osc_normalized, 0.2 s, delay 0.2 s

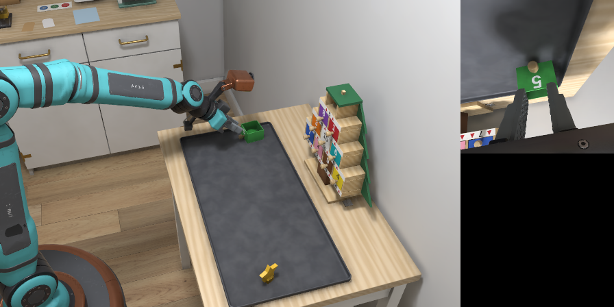R 716 318 63, 69 14 -71, -20 98 0, 24. Camera 487 -849 1050, 13 72 -68, 98 -18 -1

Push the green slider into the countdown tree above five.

[0.030, 0.007, -0.115, 0.000, 0.000, 0.000, 0.56]
